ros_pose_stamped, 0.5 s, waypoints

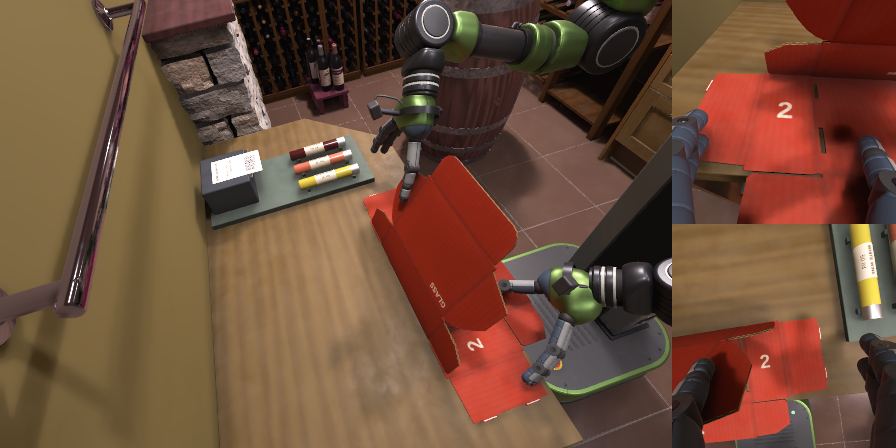R 559 -187 947, 35 2 -94, -5 -100 -4, 126, tips 0 -73 146, 12 74 147, -12 74 147. L 496 135 838, 85 5 -52, 2 -100 -6, 126, tips 0 76 145, 12 -74 147, -12 -75 146. Base. Camera 750 266 1410, -8 -61 -78, -95 28 -12
right_pose: {position: {x: 0.5592, y: -0.1866, z: 0.9473}, orientation: {x: -0.983, y: 0.029, z: -0.179, w: 0.014}}
right_gripper: {position: 0.1261}
right_thumb: {thumb_x: 0.0000, thumb_y: -0.0726, thumb_z: 0.1464}
right_index: {index_x: 0.0115, index_y: 0.0737, index_z: 0.1467}
right_middle: {middle_x: -0.0115, middle_y: 0.0737, middle_z: 0.1467}
left_pose: {position: {x: 0.4956, y: 0.1355, z: 0.8385}, orientation: {x: -0.872, y: 0.006, z: -0.488, w: 0.031}}
left_gripper: {position: 0.1261}
left_thumb: {thumb_x: 0.0000, thumb_y: 0.0759, thumb_z: 0.1449}
left_index: {index_x: 0.0115, index_y: -0.0740, index_z: 0.1466}
left_middle: {middle_x: -0.0115, middle_y: -0.0750, middle_z: 0.1457}
base: {forward: 0.0000, left: 0.0000, turn_left: 0.000}

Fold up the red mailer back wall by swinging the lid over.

right_pose: {position: {x: 0.5465, y: -0.1660, z: 0.8888}, orientation: {x: -0.984, y: 0.026, z: -0.174, w: 0.013}}
right_thumb: {thumb_x: 0.0000, thumb_y: -0.0753, thumb_z: 0.1463}
right_index: {index_x: 0.0115, index_y: 0.0736, index_z: 0.1468}
right_middle: {middle_x: -0.0115, middle_y: 0.0736, middle_z: 0.1468}
left_pose: {position: {x: 0.4957, y: 0.1358, z: 0.8321}, orientation: {x: -0.875, y: 0.005, z: -0.483, w: 0.040}}
left_gripper: {position: 0.1184}
left_thumb: {thumb_x: 0.0000, thumb_y: 0.0718, thumb_z: 0.1467}
left_index: {index_x: 0.0115, index_y: -0.0741, index_z: 0.1465}
left_middle: {middle_x: -0.0115, middle_y: -0.0710, middle_z: 0.1477}
base: {forward: 0.0003, left: -0.0005, turn_left: 0.000}
